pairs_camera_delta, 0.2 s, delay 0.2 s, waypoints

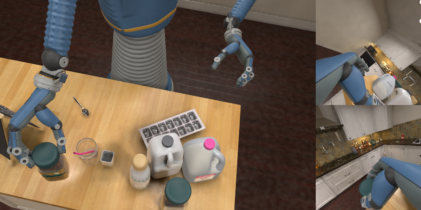R -372 161 946, 28 91 30, -89 36 -27, 75, tips 26 24 198, 37 124 200, 7 126 199, -22 118 194. L 334 -155 1367, -60 75 -28, -80 -53 27, 112, tips 27 -6 198, 37 -144 200, 7 -144 200, -22 -145 194. Camera 1246, 5 -51 -86

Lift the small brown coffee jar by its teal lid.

R: position x=+32 y=-48 z=-24 rotation rx=+0.2 ry=-1.9 rz=-3.2 grip=-14 thumb thumb_x=+3 thumb_y=+32 thumb_z=-6 index index_x=+0 index_y=-19 index_z=-3 middle middle_x=+0 middle_y=-13 middle_z=-3 ring ring_x=+0 ring_y=+0 ring_z=+0 | L: position x=+0 y=+0 z=+0 rotation rx=+0.1 ry=+0.0 rz=-0.1 grip=+1 thumb thumb_x=+0 thumb_y=+0 thumb_z=+0 index index_x=+0 index_y=+0 index_z=+1 middle middle_x=+0 middle_y=+1 middle_z=+0 ring ring_x=+0 ring_y=-1 ring_z=+0
